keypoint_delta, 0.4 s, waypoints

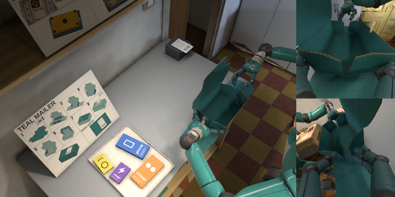R 480 1099 923, -61 47 -64, -55 32 77, 41, tips 0 -30 145, 12 29 146, -12 29 146. L 306 1131 718, 61 34 71, 75 1 -66, 126, tips 0 93 133, 12 -94 134, -12 -88 137. Base. Camera 2008, -1 80 60, 100 1 0

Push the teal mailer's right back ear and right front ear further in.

R475537481515488487499488486t500499501i500500500m500501501 L500501500500500500501501500t500500501i500502501m500501500 B500500500
